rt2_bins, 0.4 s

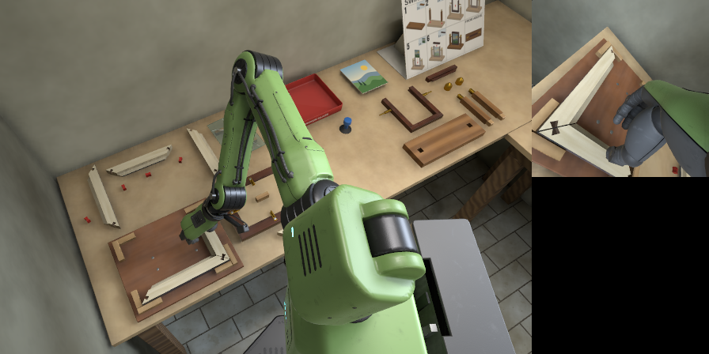R 328 -323 912, -1 -29 -96, 91 39 -13, 35, tips 15 22 125, 24 71 126, 7 72 125, -10 40 65. Base. Camera 177 151 1922, -3 -54 -84, -100 4 1

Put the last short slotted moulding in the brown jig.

0 128 128 128 128 128 128 163 128 128 128 128 128 128 128 128 128 128 128 128 128 128 128
